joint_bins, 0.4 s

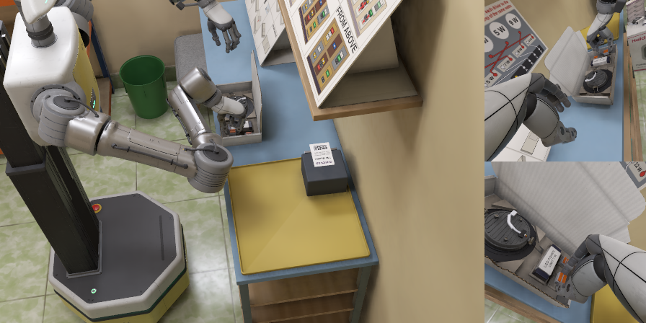R joints 65 32 -85 123 35 -101 104, 524 -19 843, -9 -12 -99, 99 -7 -8, 7, tips 16 34 134, 17 67 135, 7 48 68, -11 47 60. L joints 111 85 -147 126 47 1 40, 542 306 934, 5 -7 -100, -63 77 -9, 40, tips 14 -23 134, 25 -79 136, 6 -79 136, -11 -79 132. Torso joints 698. Base. Camera 455 -1254 2170, 5 64 -77, 99 -15 -6

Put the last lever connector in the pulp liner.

128 129 128 129 128 128 127 0 128 128 128 128 128 128 128 128 128 128 128 128 128 128 128 128 128 128 128 98 128 128 128 128 128 128 128 128 128 128 128 128 128 128 128 128
